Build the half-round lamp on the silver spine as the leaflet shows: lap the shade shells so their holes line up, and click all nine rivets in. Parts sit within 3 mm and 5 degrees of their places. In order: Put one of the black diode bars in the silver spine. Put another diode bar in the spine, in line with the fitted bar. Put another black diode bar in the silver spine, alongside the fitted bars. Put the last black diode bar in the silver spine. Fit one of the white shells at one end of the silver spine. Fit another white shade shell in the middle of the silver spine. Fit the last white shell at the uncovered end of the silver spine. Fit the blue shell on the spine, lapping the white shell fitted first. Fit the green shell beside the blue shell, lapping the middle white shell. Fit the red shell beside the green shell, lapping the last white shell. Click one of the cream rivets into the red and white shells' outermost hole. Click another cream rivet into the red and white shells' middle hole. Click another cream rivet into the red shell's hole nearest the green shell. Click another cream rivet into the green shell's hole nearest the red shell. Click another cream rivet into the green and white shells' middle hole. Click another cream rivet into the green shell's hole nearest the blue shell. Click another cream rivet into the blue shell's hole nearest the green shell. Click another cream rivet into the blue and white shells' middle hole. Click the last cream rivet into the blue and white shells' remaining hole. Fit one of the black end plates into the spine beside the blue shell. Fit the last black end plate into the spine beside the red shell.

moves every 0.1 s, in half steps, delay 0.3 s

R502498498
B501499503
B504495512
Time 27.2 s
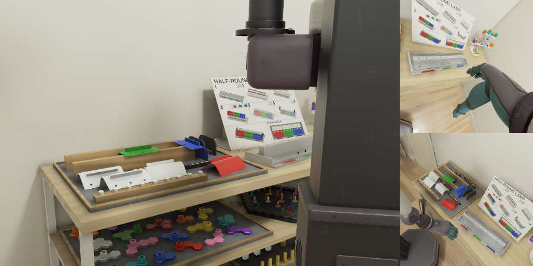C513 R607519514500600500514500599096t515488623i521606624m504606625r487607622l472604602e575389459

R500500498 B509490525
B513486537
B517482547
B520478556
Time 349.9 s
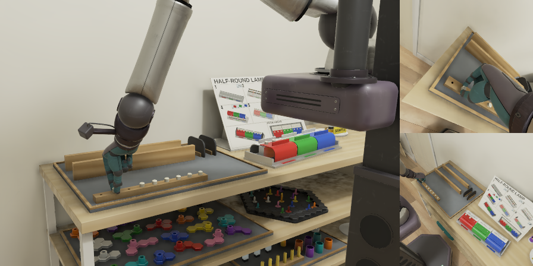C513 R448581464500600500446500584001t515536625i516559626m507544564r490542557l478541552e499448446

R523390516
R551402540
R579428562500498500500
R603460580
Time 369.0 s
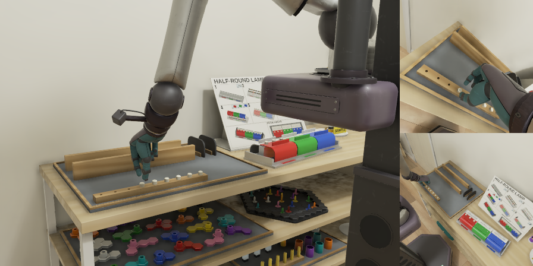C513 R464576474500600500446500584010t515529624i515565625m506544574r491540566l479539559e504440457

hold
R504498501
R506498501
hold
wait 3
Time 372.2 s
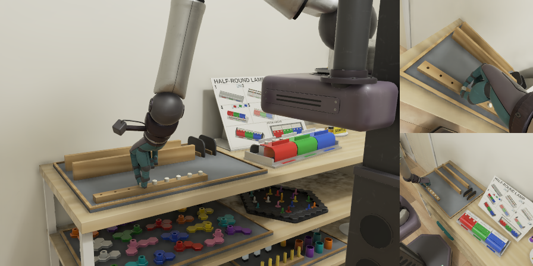C513 R463581474500600501446500584002t515534624i516559625m506544572r491540564l479539557e501444457

hold
Rm500500497r500500497l500501498
R502486500
R502462500
R505432503t500507498m500500498r500501499l500501499
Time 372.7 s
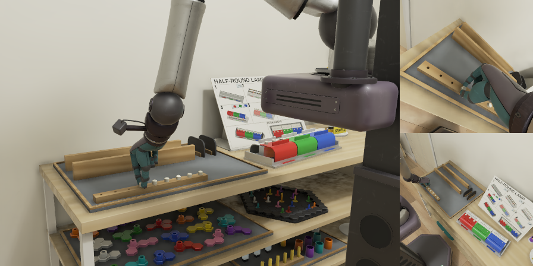C513 R464581473500600500446500584002t515535625i516559625m506544568r490540560l479539555e501444457

R512402508
R532398523
R560412547498498500500r499501499l500500499
R586442569
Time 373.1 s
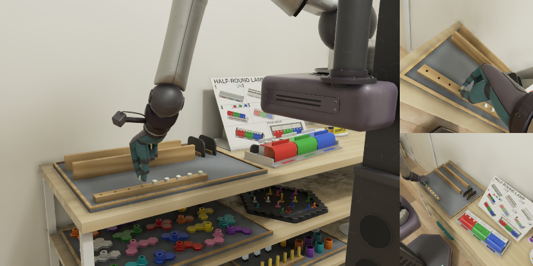C513 R464575474500600501446500584001t515535625i516559625m506544566r490541558l478541553e503440457

R603468582500498500500
R610486587500496500500
R612496589
R614498591500496500500
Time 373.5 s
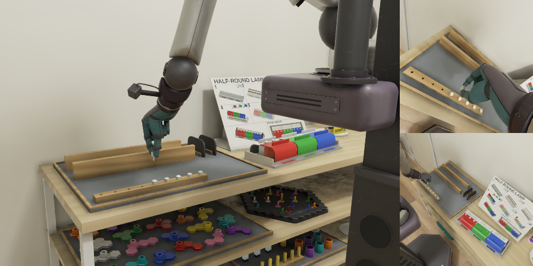C513 R475561483500600500445500584001t515535625i516559625m506544565r490542557l478541552e516425462

R614500591
R614500591
R614498589500496500500
R614498589
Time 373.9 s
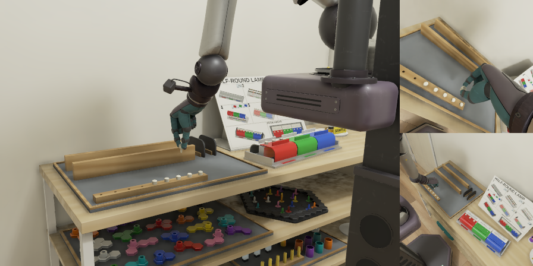C513 R491561496500600500444500583001t515535625i516559625m506544565r490542557l478541552e520423472

R614498589500496500500
R614500591500496500500
R614500591
R614500591500496500500
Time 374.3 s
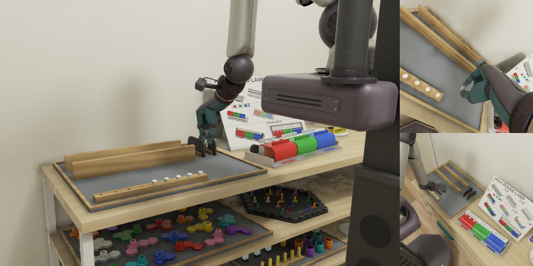C513 R511561513500600500442500582001t515535625i516559625m506544565r490542557l478541552e534422492

R614498591
R614498591500496500500
R614498591500496500500
R616500590500496500500
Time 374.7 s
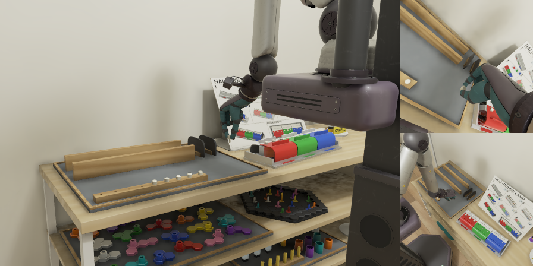C513 R529561527500600500441500580001t515535625i516559625m506544565r490542557l478541552e550422505

R614500591500496500500
R614500591500496500500
R614498591500496500500
R614498591
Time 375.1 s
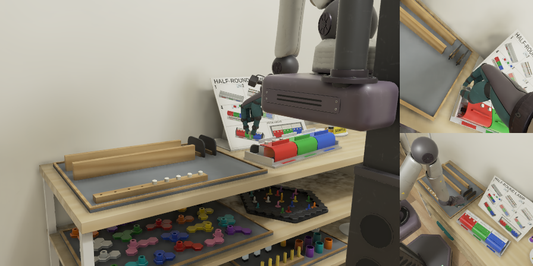C513 R547561542500600500439500579001t515535625i516559625m506544565r490542557l478541552e571422512

R614498591500496500500
R614500589
R611506585
R591512570502498498500
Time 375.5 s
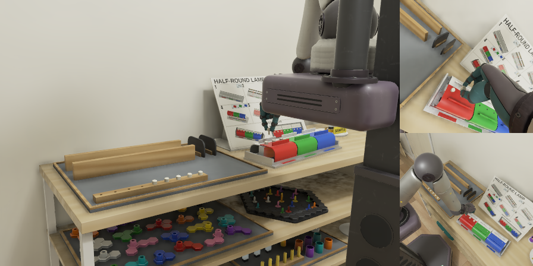C513 R564561557500600499437500578001t515535625i516559625m506544565r490542557l478541552e592425514

R560520545
R532526521
R516528510
R507524505
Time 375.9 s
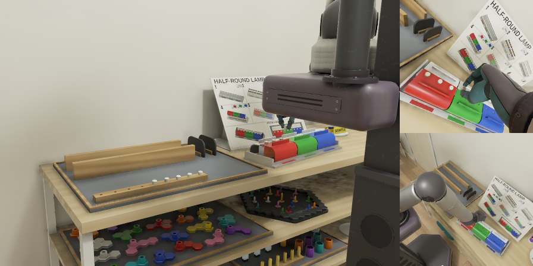C513 R580563569500600500437500577001t515535625i516559625m506544565r490542557l478541552e605431515

hold
hold
hold
hold
